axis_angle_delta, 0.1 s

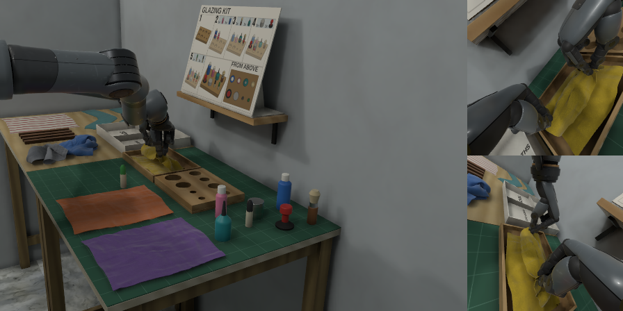R 647 156 71, 3 4 -100, 69 72 5, 0, tips 15 39 123, 24 51 125, 6 50 125, -14 43 57. L 666 301 66, -9 4 -100, -93 35 9, 0, tips 16 -45 123, 24 -51 125, 6 -46 124, -14 -43 56. Base. Camera 49 -1109 531, 55 77 -32, 82 -57 5

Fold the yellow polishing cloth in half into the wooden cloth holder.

right position: -0.9 -0.1 -0.9; rotation: -0.53 0.49 0.69 4.3; thumb: 0.7 3.6 -1.9; index: -0.2 -2.1 -1.1; middle: 0.0 -1.9 -1.3; ring: 0.0 0.0 0.0
left position: -0.7 -0.1 -0.5; rotation: 0.45 0.85 -0.28 2.8; thumb: 0.7 -3.7 -2.2; index: -0.2 2.3 -1.1; middle: 0.0 1.6 -1.2; ring: 0.0 0.1 0.0
